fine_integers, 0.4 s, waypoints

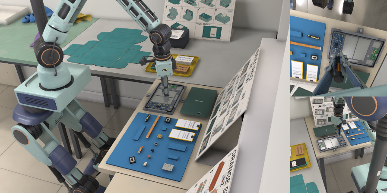R 485 120 843, 3 0 -100, -46 89 -1, 11. Base. Camera 889 -959 1642, -35 75 -57, 93 37 -8
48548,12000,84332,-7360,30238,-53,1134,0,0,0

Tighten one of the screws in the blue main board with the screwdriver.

48633,11942,84792,-9074,29982,-81,620,0,-3,-1
